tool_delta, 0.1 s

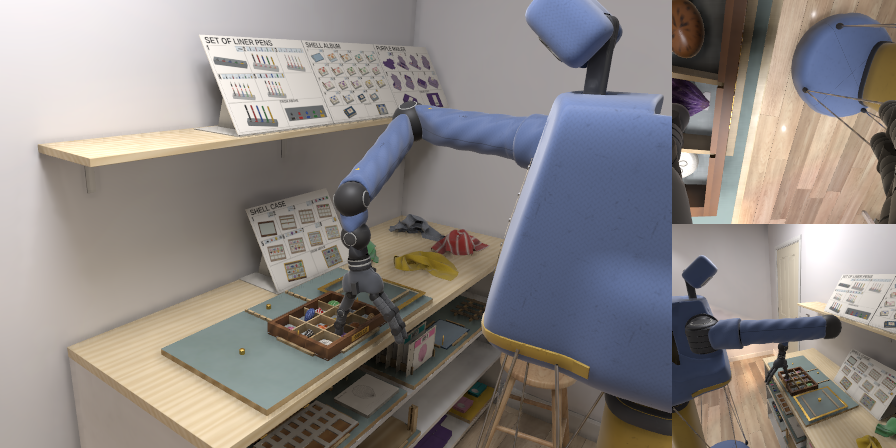R 111 702 1280, 17 98 -10, 86 -20 -46, 152, tips 0 -92 176, 15 90 178, -15 90 178. Base. Camera 772, 1 30 95, 100 -3 0

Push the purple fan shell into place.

R500501495499501500499t500501501i500500500m500500500 B500500500
